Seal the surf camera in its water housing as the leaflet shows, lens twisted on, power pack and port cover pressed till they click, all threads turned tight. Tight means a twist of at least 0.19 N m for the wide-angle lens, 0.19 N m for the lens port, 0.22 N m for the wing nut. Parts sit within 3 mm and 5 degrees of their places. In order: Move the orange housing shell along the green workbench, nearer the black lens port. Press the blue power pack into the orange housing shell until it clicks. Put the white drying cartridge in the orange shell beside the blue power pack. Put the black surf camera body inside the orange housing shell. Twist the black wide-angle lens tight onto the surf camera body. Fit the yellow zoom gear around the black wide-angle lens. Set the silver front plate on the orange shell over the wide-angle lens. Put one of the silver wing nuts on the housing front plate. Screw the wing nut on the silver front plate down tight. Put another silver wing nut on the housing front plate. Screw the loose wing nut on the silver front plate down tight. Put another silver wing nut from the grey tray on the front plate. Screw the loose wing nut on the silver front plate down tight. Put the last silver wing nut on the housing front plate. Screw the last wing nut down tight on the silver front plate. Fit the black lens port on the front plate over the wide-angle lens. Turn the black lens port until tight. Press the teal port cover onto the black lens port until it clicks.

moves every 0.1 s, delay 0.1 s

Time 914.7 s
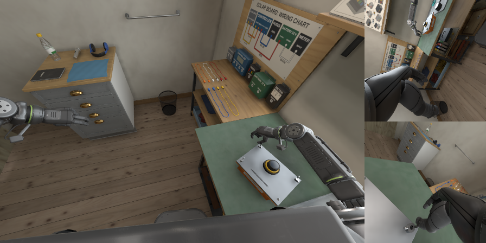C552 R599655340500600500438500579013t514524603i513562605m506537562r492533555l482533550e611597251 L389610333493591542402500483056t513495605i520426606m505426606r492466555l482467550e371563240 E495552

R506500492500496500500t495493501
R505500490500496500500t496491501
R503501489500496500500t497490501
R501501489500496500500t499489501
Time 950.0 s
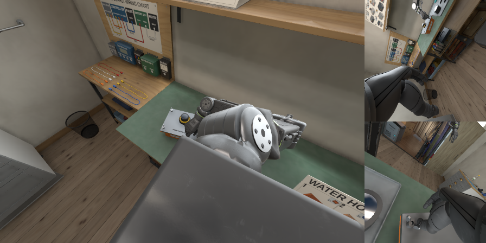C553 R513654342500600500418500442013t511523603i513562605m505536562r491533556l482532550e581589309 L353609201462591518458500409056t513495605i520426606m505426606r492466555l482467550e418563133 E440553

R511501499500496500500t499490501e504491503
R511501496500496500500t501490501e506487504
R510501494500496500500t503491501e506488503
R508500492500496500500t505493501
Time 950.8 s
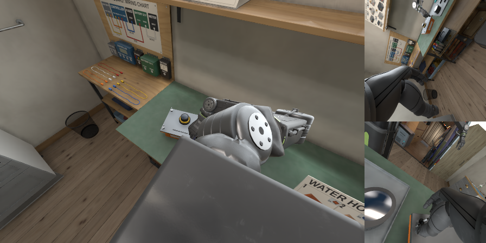C553 R518655339500600501425500434026t508510605i513562605m505536562r491533556l482532550e583584310 L353609201462591518458500409056t513495605i520426606m505426606r492466555l482467550e418563132 E440553

R498500490499496500500t507504500
R496500491500496500500t507507500
R495500492500496500500t505508500
R493499495500496500500t504510499
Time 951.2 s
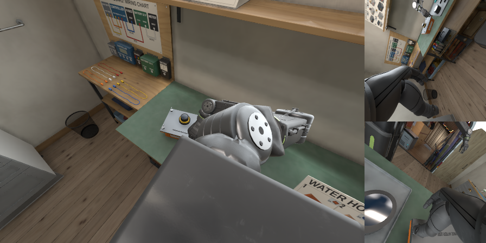C553 R517655336500600500429500429029t514508605i513562605m505536562r491533556l482532550e583584310 L353609201462591518458500409056t513495605i520426606m505426606r492466555l482467550e418563132 E440553

R493499497500496500500t502511499
R492499499500496500500t500511499
R493500501500496500500t498510499
R494500504500496500500t496508499
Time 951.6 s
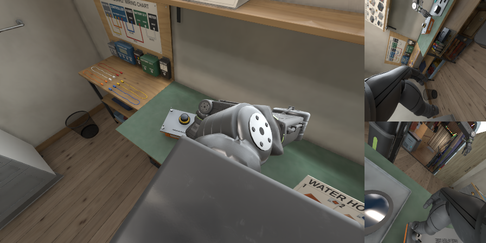C553 R514655335500600500433500426022t518514604i513562605m505536562r491533556l482532550e582584312 L353609201462591518458500409056t513495605i520426606m505426606r492466555l482467550e418563132 E440553

R495500506500495500500t495506499
R496499507500495501500t494504500e494496513
R498499508500495501500t494502500e495493515
R501500508500496500500t493499500e496490515
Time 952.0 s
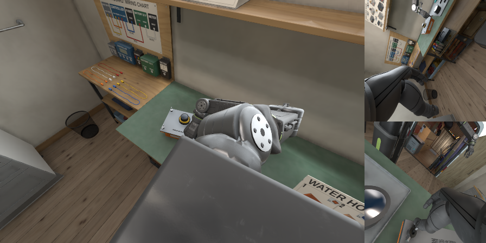C553 R512655337500600500437500422015t517521604i513562605m505536562r491533556l482532550e579584316 L353609201462591518458500409056t513495605i520426606m505426606r492466555l482467550e418563132 E440553

R503500508500496500500t494497500e496491513
R505500508500496500500t494495500e497493510
R507500507500495500500t495493501
R509501506500495500500t496491501
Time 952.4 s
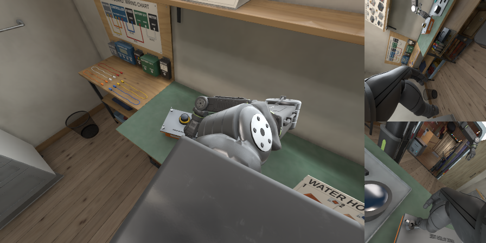C553 R513655339500600500441500419013t513524603i513562605m505536562r491533556l482532550e578581321 L353610201462591518458500409056t513495605i520426606m505426606r492466555l482467550e418563132 E440553

R510501504500495500500t497490501
R511501502500496500500t499489501
R512501500500496500500t501489501
R512501498500496500500t503490501
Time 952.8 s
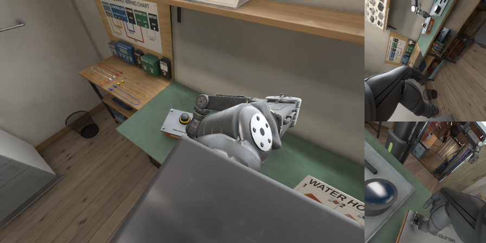C553 R516655340500600500446500416017t508520604i513562605m505536562r491533556l482532550e579580322 L353609201462591518458500409056t513495605i520426606m505426606r492466555l482467550e419563132 E440553

R511501495500496500500t505492501
R509500493500495500500
R507500492500496500500t507497500
R505500491500496500500t507500500
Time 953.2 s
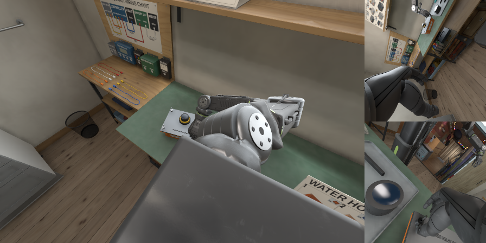C553 R519655339500600500451500413026t508511605i513562605m505536562r491533556l482532550e580579320 L353609201462591518458500409056t513495605i520426606m505426606r492466555l482467550e418563132 E440553

R504500491500496500500t508502500
R503500493t507505500
R502500495t507507500
Rt505508500
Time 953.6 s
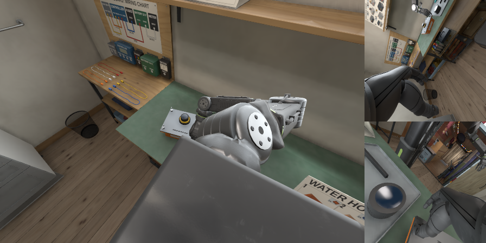C553 R520655336500600500456500410029t512508605i513562605m505536562r491533556l482532550e581579319 L353609201462591518458500409056t513495605i520426606m505426606r492466555l482467550e418563132 E440553

Rt504509500
Rt502509500
Rt501509499
hold
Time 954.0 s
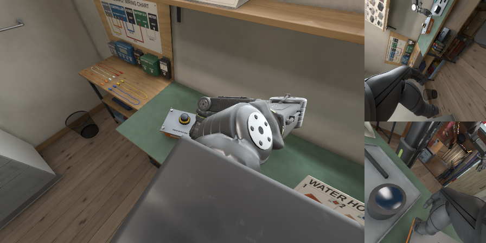C553 R520655336500600500456500410024t516513605i513562605m505536562r491533556l482532550e580579319 L353609201462591518458500409056t513495605i520426606m505426606r492466555l482467550e418563132 E440553

R500499497500499500500t500507499
R499499494500498500500t499506499
R497499493500496500500e498496505
R495499493500496500500t499505499e497494508
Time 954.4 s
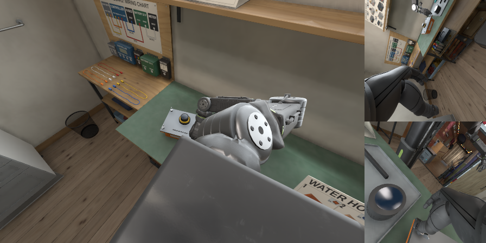C553 R520655335500600500457500410021t515516604i513562605m505536562r491533556l482532550e580579319 L353609201462591518458500409056t513495605i520426606m505426606r492466555l482467550e418563132 E440553

R494499494500496500500t498505499e495492512
R493500496500496500500e494492514
R493500499500495500500t497504500e493493514
R493500500500495500500t497503500
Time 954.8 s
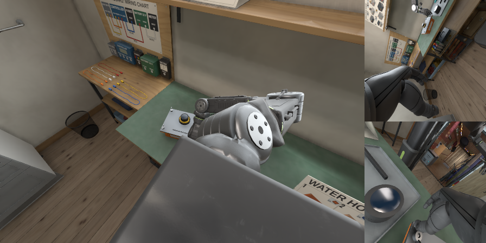C553 R518655333500600500461500408019t515518604i513562605m505536562r491533556l482532550e579576323 L353609201462591518458500409056t513495605i520426606m505426606r492466555l482467550e418563132 E440553

R493499503500496500500t496502500
R494499504500496500500t496501500
R495499506500496501500t495500500
R497500507500495501500t495498500
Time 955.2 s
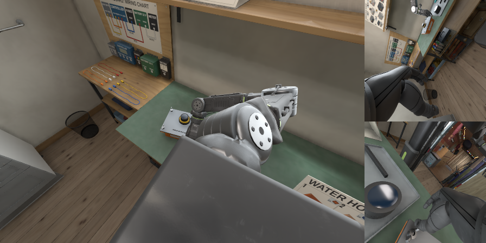C553 R515655334500600500466500406016t515520604i513562605m505536562r491533556l482532550e576575327 L353609201462591518458500409056t513495605i520426606m505426606r492466555l482467550e418563132 E440553

R499500509500495500500t495497500
R501500509500495500500t495495500e493493511
R504500509500495500500t496494500e494490511
R506501509500496500500t497493500e495489510
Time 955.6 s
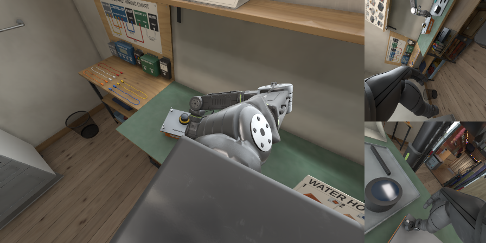C553 R514655337500600500472500404015t512522604i513562605m505536562r491533556l482532550e574575330 L353609201462591518458500409056t513495605i520426606m505426606r492466555l482467550e418563132 E440553

R508501508500496500500t498492500e497491507
R509501506500495500500t499491501
R511500504501495500500t501491501
R512500502500496500500t503491501
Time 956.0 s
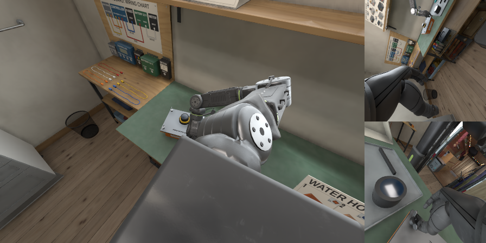C553 R517655339500600500477500403018t508519604i513562605m505536562r491533556l482532550e573571333 L353610201462591518458500409056t513495605i520426606m505426606r492466555l482467550e418563132 E440553

R512500499500496500500t504493501
R511500497500496500500t505495501
R510500495500496500500t507497501
R509501493500496500500t507499500
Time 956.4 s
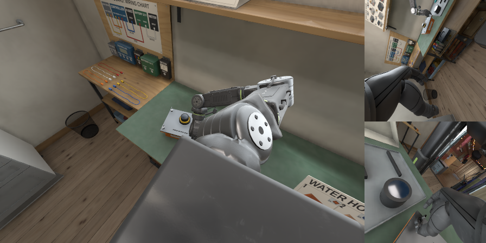C553 R520655339499600500483500401025t508512604i513562605m505536562r491533556l482532550e574571332 L353609201462591518458500409056t513495605i520426606m505426606r492466555l482467550e418563132 E440553

R507501492500496500500t508502500
R506500491500496500500t507504500
R504500490500495499500t507506500
R501500490500496500500t505508500
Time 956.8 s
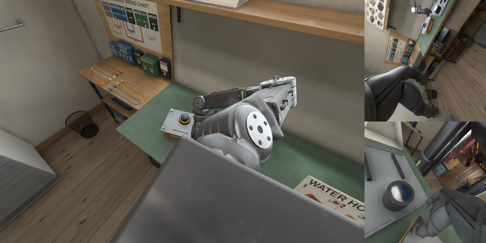C553 R522655337499600500488500401028t512509605i513562605m505536562r491533556l482532550e575570331 L353609201462591518458500409056t513495605i520426606m505426606r492466555l482467550e418563132 E440553

R498499491500496500500t504509499
R497499492500496500500t502510499
R495499493500495500500t500510499
R494500495500496500500t498509499
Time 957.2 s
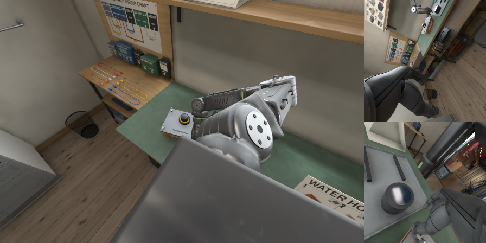C553 R521655334500600500494500400024t517512605i513562605m505536562r491533556l482532550e574570331 L353609201462591518458500409056t513495605i520426606m505426606r492466555l482467550e418563132 E440553

R493499497500496500500t497507499
R493499499500496500500t496506499
R493499501500495500500t495504500e489495512
R493500504500495500500t494502500e486492515
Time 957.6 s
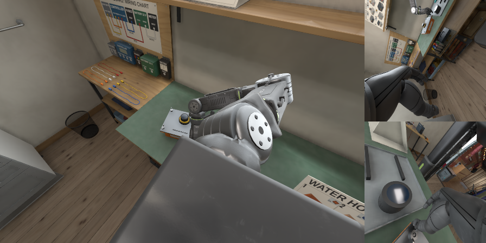C553 R519655333500600500499500400018t518519604i513562605m505536562r491533556l482532550e572570334 L353609201462591518458500409056t513495605i520426606m505426606r492466555l482467550e418563132 E440553

R495500506500495500500t493500500e486490515
R496500508500496501500t493498500e487488514
R499500509500496500500t493496500
R501500509500496500500t494495501
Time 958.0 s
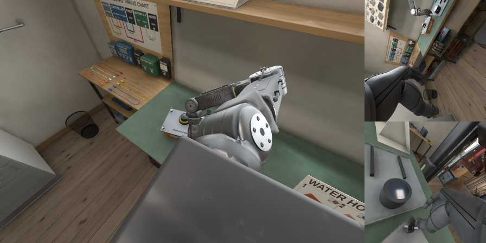C553 R517655335500600500505500400014t514523604i513562605m505536562r491533556l482532550e567566339 L353609201462591518458500409056t513495605i520426606m505426606r492466555l482467550e418563132 E440553

R503500509500495500500t496493501
R504500509500495501500t497491501
R507500508t499490501
R508500507t501490501
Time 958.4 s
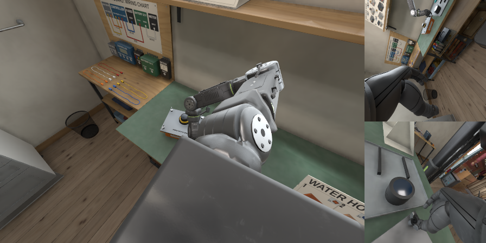C553 R517655338500600500511500401015t509522604i513562605m505536562r491533556l482532550e565565342 L353609201462591518458500409056t513495605i520426606m505426606r492466555l482467550e418563132 E440553

R510501505t503491501
R511501503t505496501
R508500503500500499500t506501500i500496500
R503499505
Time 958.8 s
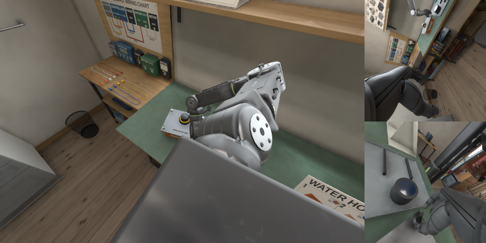C553 R520655339499600500512500401022t507515604i513562605m505536562r491533556l482532550e567565340 L353609201462591518458500409056t513495605i520426606m505426606r492466555l482467550e419563132 E440553

R500499507i500496500
R500500507i500495500
R500500506500503500500
R501500505500506500500i500495500
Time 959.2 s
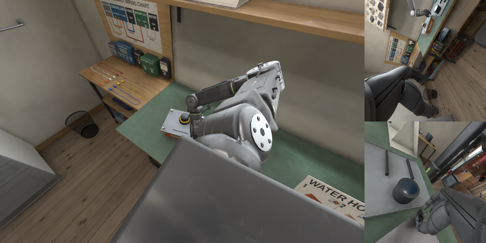C553 R520655341500600500512500401018t510517604i513559605m506536562r491533556l482532550e566565341 L353609201462591518458500409056t513495605i520426606m505426606r492466555l482467550e419563132 E440553

R501500503500512500500t502504500i500497499e506502495
R501500501500517500500t502509499i501494498m500500499r500500498l501501499
R501500500501520500500i501494498m500500497l501501498
R501500500501521500500t501505499i500498499r500500497
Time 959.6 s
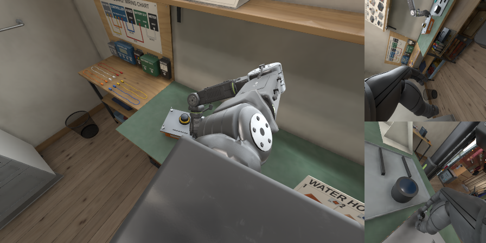C553 R520655343500600500499500400014t512519604i513554605m506536562r491533555l482533550e567566339 L353609201462591518458500409056t513495605i520426606m505426606r492466555l482467550e418563132 E440553

R501499499500522500500t501505499i500498500m500500497l500500498
R501499499500522501500m500500497r500500498l500500498
R500500499500521501500r500500498e514506484
R500500499500521500500t501505499i500496499l500501498
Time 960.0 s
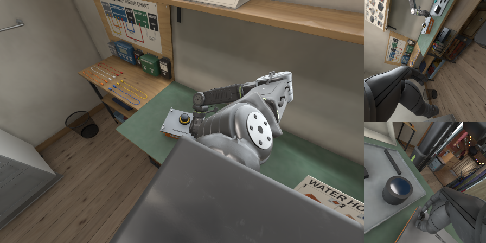C553 R520655343500600500472500404012t512520604i513553605m506536558r491533553l482533547e573569333 L353609201462591518458500409056t513495605i520426606m505426606r492466555l482467550e418563132 E440553

R500500499500521500500t501504499i500497499m500501499r500501498e515512478
R500500499500522500500
R500500499500522500500t501505499i500496499e515515473
R501500499500522500500i500497499e513517472
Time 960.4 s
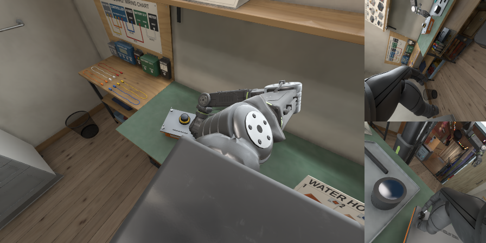C553 R520655343500600500448500415012t512520604i513552605m506537556r492534550l482534545e578573326 L353609201462591518458500409056t513495605i520426606m505426606r492466555l482467550e418563132 E440553

R500500500501521500500e512519470
R500499500501521500500e510520469
R500499500500521501500e508521468
R500500500500522501500t502506499i500495499r500501499e506521467
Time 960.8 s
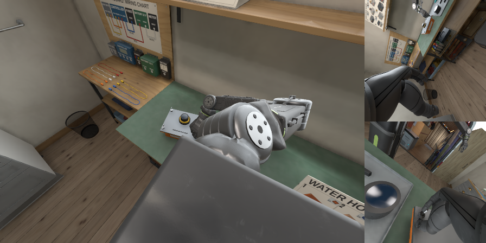C553 R520655343500600500427500432012t512520604i514552604m506537556r492534550l482534545e582579316 L353609201462591518458500409056t513495605i520426606m505426606r492466555l482467550e418563132 E440553

R500500500500522500500t502507499i500494499m500500499
R500500500500522500500t502509499i500493498m500500498r500501498l500500499e504515471
R500500501500522500500t503510498i501492497l500501498e501518469
R499500501500522500500t503511498i501490497m500500498r500501498
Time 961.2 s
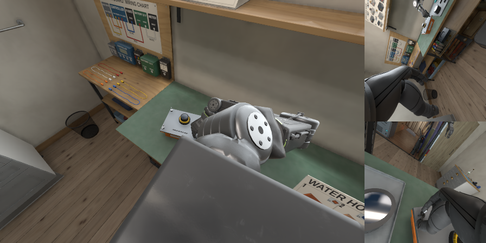C553 R520655343500600500411500455012t511520604i514552605m506537555r492535549l482534545e585585305 L353609201462591518458500409056t513495605i520426606m505426606r492466555l482467550e418563133 E440553

R499500501500522500500t504512498e499515471
R500500501501521500500e497517469
R500500502501521501500t504512497
R500500502500522500500
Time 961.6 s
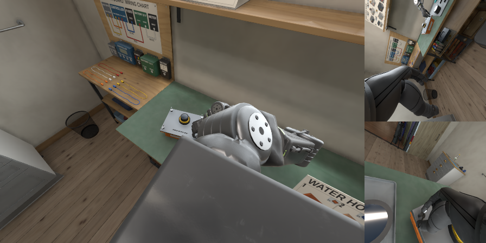C553 R520655343500600500402500480012t511520604i514552605m506537553r492536547l481535543e584591294 L353609201462591518458500409056t513495605i520426606m505426606r492466555l482467550e418563133 E440553

R499500503500522500500e497509476
R500500503500522500500
R500500504501522500500t501513497i500490496m500501499
R501500504501522500500t499502500i500497499
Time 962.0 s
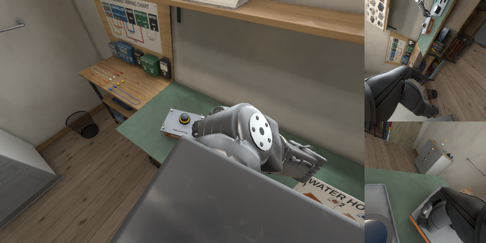C553 R519655343500600500400500507002t514528602i515548604m506537553r492536547l481535543e583595285 L353609201462591518458501409056t513495605i520426606m505426606r492466555l482467550e418563133 E440553

R501500503501517500500t499500501i500499500m500500501
Rt500501500i500498500
R502500503500503501500t500504499m500500501
Rt500502500i499500500
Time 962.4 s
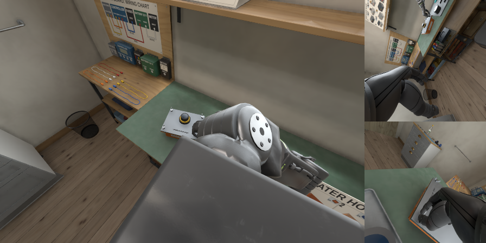C553 R519655343500600500404500529000t513531602i515544603m506538553r492536547l481535543e582597279 L353609201462591518458501409056t513495605i520426606m505426606r492466555l482467550e418563133 E440553

R502501503t500499501i499503501
Rt499497501i498504501m500500501r500500501l501499501
Rt499497501i498506502m500499502r500499502l501499502
Rt499497501i498507502m500499503r500499503l501499503
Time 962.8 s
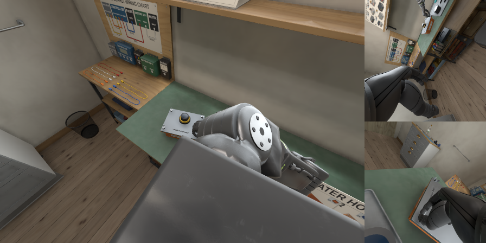C553 R520655343499600500404499529000t513531603i515544603m506538554r492536547l482535543e582597278 L353609201462591518458501409056t513495605i520426606m505426606r492466555l482467550e418563133 E440553

Rt499495502i498510503m499499508r500498507l501498506
Rt500496501i498511503
Ri498512503l500499504
Ri498513503m500500502
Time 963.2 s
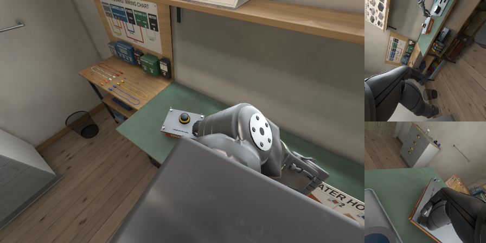C553 R520655343499600500404499529002t512527605i514545604m505536561r492534554l483533549e582597278 L353609201462591518458501409056t513495605i520426606m505426606r492466555l482467550e418563133 E440553

Ri498514502
R500500501500500500500i497514502
Ri497514502
Ri497513502
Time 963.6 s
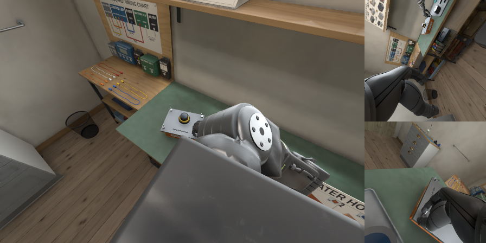C553 R520655343499600500404499529005t513526604i513551605m505536563r492534555l482533550e582597278 L353609201462590518458501409056t513495605i520426606m505426606r492466555l482467550e418563133 E440553

hold
Ri498512501
Ri498509501
R500500501
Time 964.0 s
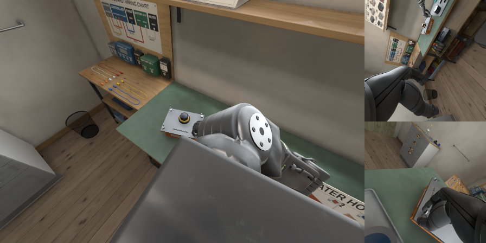C553 R520655343499600500404499530008t513526604i513556606m505536563r492534555l482533550e582596278 L353609201462591518458501409056t513495605i520426606m505426606r492466555l482467550e418563133 E440553

Ri498507501
Ri498505500
hold
Ri499501500
Ri500498500
